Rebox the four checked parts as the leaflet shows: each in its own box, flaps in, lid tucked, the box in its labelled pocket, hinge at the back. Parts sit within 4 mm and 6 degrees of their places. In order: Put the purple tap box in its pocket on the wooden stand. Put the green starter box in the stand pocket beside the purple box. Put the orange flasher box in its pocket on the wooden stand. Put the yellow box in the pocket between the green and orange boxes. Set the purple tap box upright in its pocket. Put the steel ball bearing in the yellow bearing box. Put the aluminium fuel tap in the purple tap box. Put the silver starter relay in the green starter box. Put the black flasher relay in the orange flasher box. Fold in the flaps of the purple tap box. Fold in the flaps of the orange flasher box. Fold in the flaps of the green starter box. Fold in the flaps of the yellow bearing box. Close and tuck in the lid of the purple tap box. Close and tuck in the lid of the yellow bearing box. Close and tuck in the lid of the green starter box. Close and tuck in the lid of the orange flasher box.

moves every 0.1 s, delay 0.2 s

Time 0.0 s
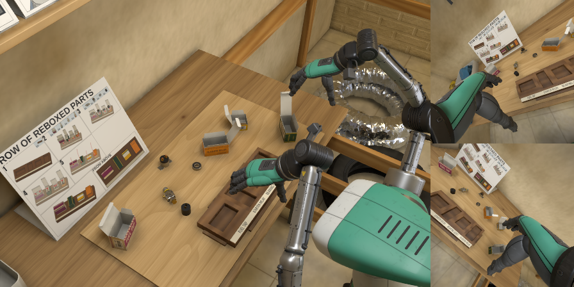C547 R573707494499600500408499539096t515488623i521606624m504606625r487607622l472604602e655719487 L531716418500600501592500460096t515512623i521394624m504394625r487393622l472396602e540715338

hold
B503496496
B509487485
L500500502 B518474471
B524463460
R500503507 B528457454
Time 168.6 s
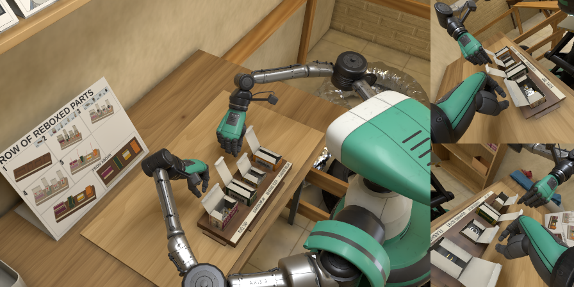C547 R521759489506600495456499410000t515536625i516558626m506544575r490541566l479539560e608712529 L494755447514599491439501421000t515464625i516442626m506456574r490459566l478461559e498724356

R517487486513474516500 L515486492512526517500
R519490485516473517500 L518488491512528520500
R519494485516475516500 L519491490511528522500e503493486
R518498487514479512500 L519495490508526521500
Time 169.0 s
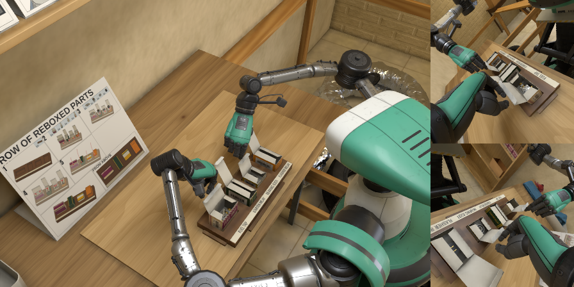C547 R526756485487599509483507402000t515536625i516558626m506544575r490541566l479539560e612709530 L498752445494600504419497442000t515464625i516442626m506456574r490459566l478461559e498723352

R517506489510487507500 L516499490505519516500
R518514490505494503500e511498502 L514505491503512510500
R518523491501498501500e512503503 L513515489501505505500
R517525491 L514523488
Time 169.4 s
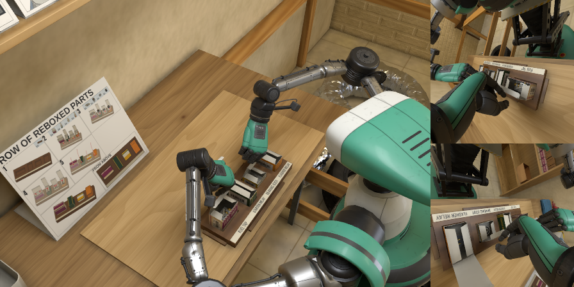C547 R532756480469593521505524403000t515536625i516558626m506544575r490541566l479539560e617708531 L504750441472594520407479469000t515464625i516442626m506456574r490459566l478461559e500721347

R513523493 L511524490
R507516495 L507518494
R503509498 L503510497
R501502500 L501502499
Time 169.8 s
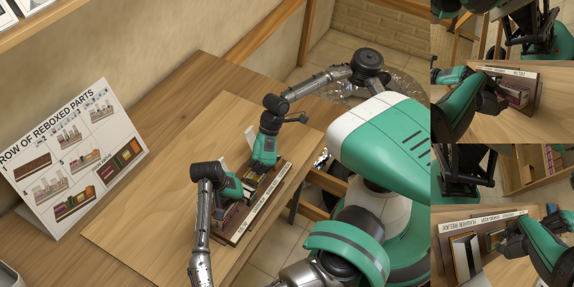C547 R538766477468592521506524403000t515536625i516558626m506544575r490541566l479539560e620710532 L509758437470593521407476471000t515464625i516442626m506456574r490459566l478461559e502724342

R500492501 L500493499
R499480501500501499500 L499483501499500499500i499498501
R497465505499505496500 L497472507498496497500i499499500
R494456511496510493500e496484496 L495467515496491495500e492486524
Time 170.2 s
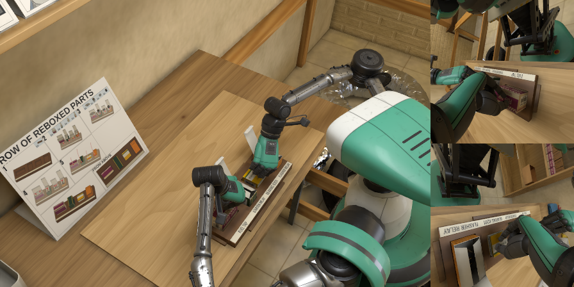C547 R538765477468593521506524403000t515536625i516557625m506544575r490541566l479539560e620710532 L510758437470593521407477471000t515464625i516442626m506456574r490459566l478461559e501723342

R489455523493516490500e495484496 L491466529493485491500
R484459535491520487500 L487469542492481488500
R480468547488524485500 L483476553492479486500
R477477554486525486500 L480483557492477485500
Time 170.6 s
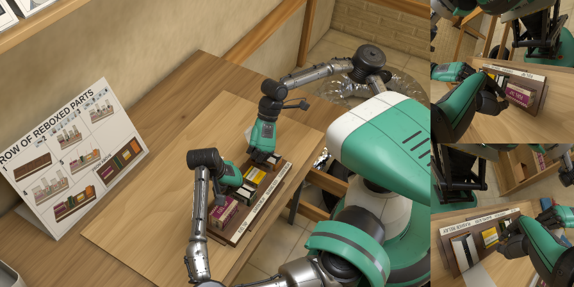C547 R536748483481596518493517402000t515536625i516557626m506544575r490541566l479539560e618704530 L507745444477597511410483459000t515464625i516442625m506456575r490459566l478461559e498718356

R477490555486524488500e487504498 L480492555494477484500
R480500550488520490500e487503497 L483499549496478485500
R486506537492514494500e490504498 L487507534498482488500
R491507523496509497500 L492510520499487492500
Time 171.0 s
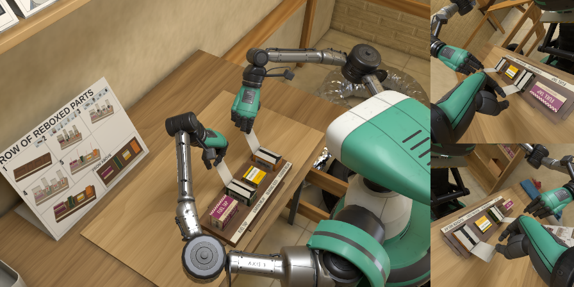C547 R528741503503600501463502407000t515536625i516557626m506544575r490541566l479539560e613705529 L501740465498600496424496435000t515464625i516442625m506456575r490459566l478461559e498716378

R496505510 L497509507500493496500
R499502503 L499503502
hold
R501500500500500500500
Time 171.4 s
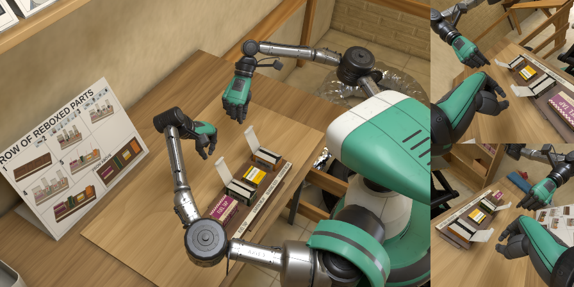C547 R525743512507600494453498412000t515536625i516557626m506544575r490541566l479539560e611707529 L499743473509599494435501424000t515464625i516442625m506456575r490459566l478461559e498717382

hold
hold
R501510499 L501510499
R502519498500499500500 L503519499500501500500
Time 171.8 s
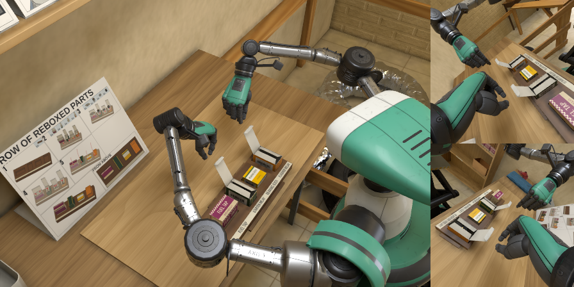C547 R525743512507600494453498412000t515536625i516557626m506544575r490541566l479539560e611707529 L498743473509599495435501424000t515464625i516442625m506456575r490459566l478461559e498717382

R504519498500497501500 L505520497501503501500
R505510496501494503500 L507511496502506502500
R510499492504489507500 L511498493504511506500e499498491
R516490488507484510500 L517489490507516510500e498493490
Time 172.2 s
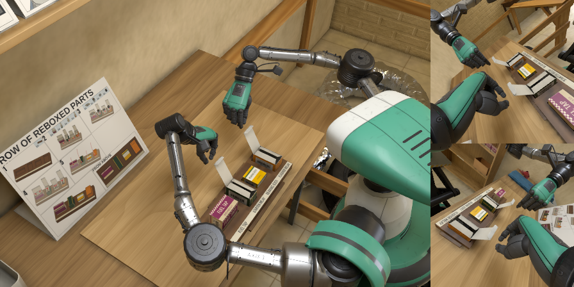C547 R526749511506600495455498410000t515536625i516557626m506544575r490541566l479539560e613710530 L500749472507600495433501426000t515464625i516442625m506456575r490459566l478461559e498721380

R521484485510479514500 L523485487509521515500e498492486
R525486482513476516500 L528486484510525518500e499494484
R526490480515475516500 L530490483509526519500e499494484
R527495480515477514500 L530495483507523519500
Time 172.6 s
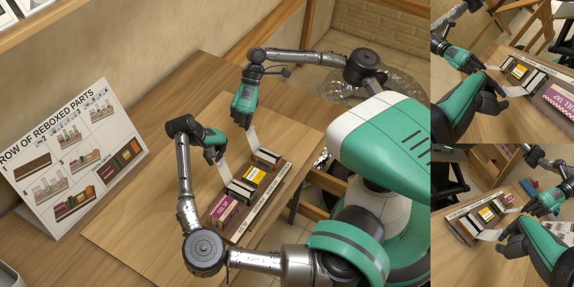C547 R532746507491599506477504403000t515536625i516557626m506544575r490541566l479539560e621708531 L506745468492600505418496443000t515464625i516442625m506456575r490459566l478461559e497718375

R524501482512482510500e522499502 L526503483504517515500
R522505486509488506500 L522506485503511510500
R522514488 L521515484501506504500
R523522487 L521523483500502501500
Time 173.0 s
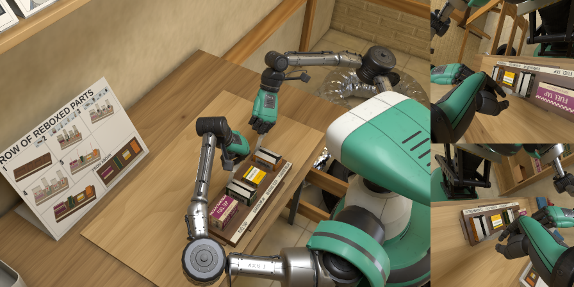C547 R541744500470593519503521402000t515536625i516557626m506544575r490541566l479539560e631708532 L516744462472594519408479468000t515464625i516442625m506456575r490459566l478461559e497717369

R522528488 L520529485
R519530489 L517531488
R514527491 L513527491
R509522494 L508522494e501505492
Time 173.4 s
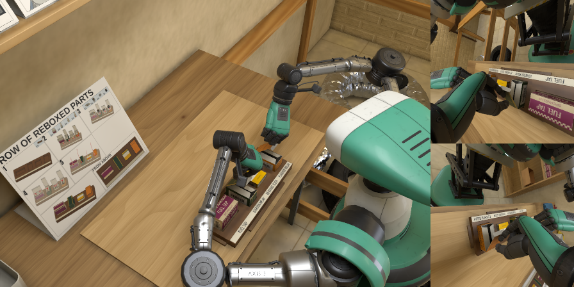C547 R550753495468593521506524403000t515536625i516557626m506544575r490541566l479539560e639712533 L524753456470593521407477471000t515464625i516442625m506456575r490459566l478461559e497722363

R505517497 L504517497
R503513498 L502513498
R501507499 L502507499
R500501500 L500501499t500503500i500497500
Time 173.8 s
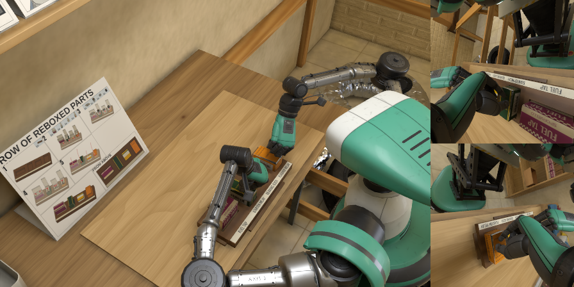C547 R553762493469593521506524403000t515536625i516557625m506544575r490541566l479539560e641715532 L527762454470593521407477471000t515464625i516442625m506456575r490459566l478461559e497724360

R500492500 L499494499t500509500i499490500
R500484501500501500500t500498500i500503500 L497485497499499500500t500514500i499481500
R501477503498506498500t500492500i499509500e501491499 L493480489498494498500t500516500i499480500
R504475507496513495500t500487500i499513500 L486480478497489496500t500516500i500484500
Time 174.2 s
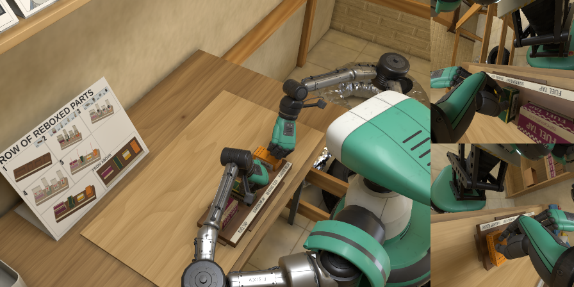C547 R553761493469593521506524403000t515536625i516558625m506544575r490541566l479539560e641714532 L527761454471593521407477471008t515469625i515437625m506456575r490459566l478461559e497723360

R509473514494520492500t500483500i499516500 L477480464496480492500i500492500
R513473520491526491500t500483500i500517500 L469477453495473488500
R517473525489530491500 L464475447495468485500e521492440
R519474527488530491500 L464475445495466483500
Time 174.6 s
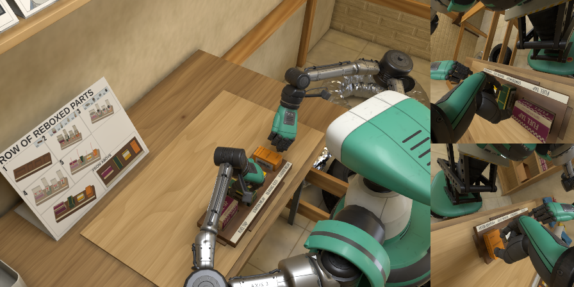C547 R556752497480596520488517402023t515521625i515573625m506544575r490541566l479539560e645712532 L521753443475596511413482454035t515487625i515418625m506456575r490459566l478461559e500721346

R518474526488529493500 L464474445497466483500
R515476523488527494500 L466475448499469485500
R510481515491521496500 L473478459500479490500
R506485509494514498500 L482483472500490495500
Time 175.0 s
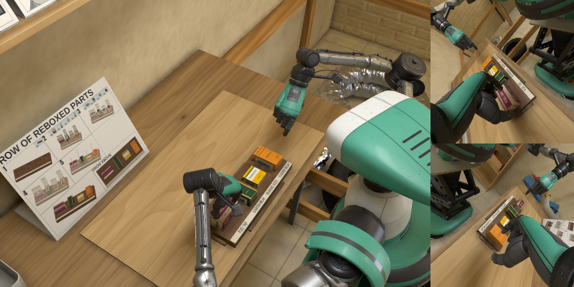C547 R564741506496600507451504413036t515512625i515582625m506544575r490541566l479539560e655714529 L507743421495600500440497420036t515488625i515418625m506456575r490459566l478461559e511719324

R502492504497507499500 L491490487
L497496496
hold
hold
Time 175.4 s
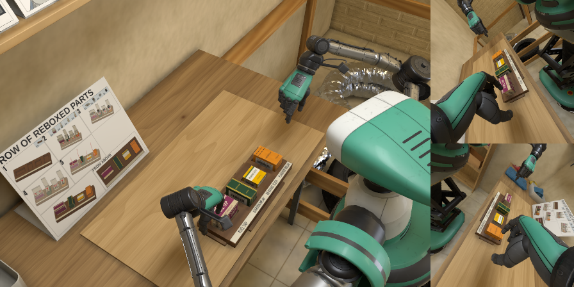C547 R566736509499600500436499423036t515512625i515582625m506544575r490541566l479539560e658715528 L501737411502600500451501413036t515488625i515418625m506456575r490459566l478461559e515719320

hold
hold
hold
hold
